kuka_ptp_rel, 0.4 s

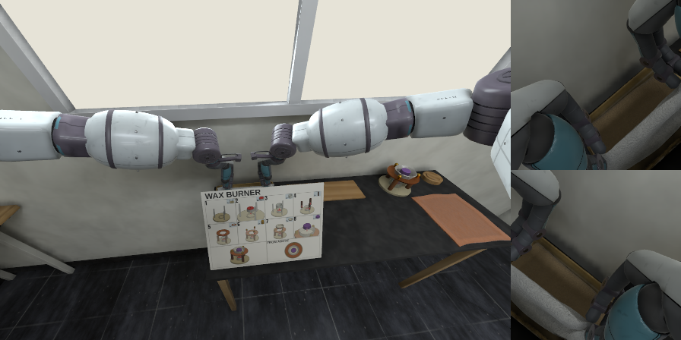R joints 116 40 -119 110 69 -55 69, 656 -96 161, -26 0 -97, 95 17 -25, 2, tips 23 50 151, 30 73 154, 6 73 153. L joints 113 38 -114 110 67 -59 72, 652 67 161, -25 0 -97, -96 16 25, 0, tips 22 -50 152, 29 -70 154, 6 -69 153. Torso joints 531. Base. Head -5 42. Camera 159 -7 693, 74 -6 -67, -9 -100 0

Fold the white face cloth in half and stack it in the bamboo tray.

R: GRIP(0.0)
L: GRIP(0.1)
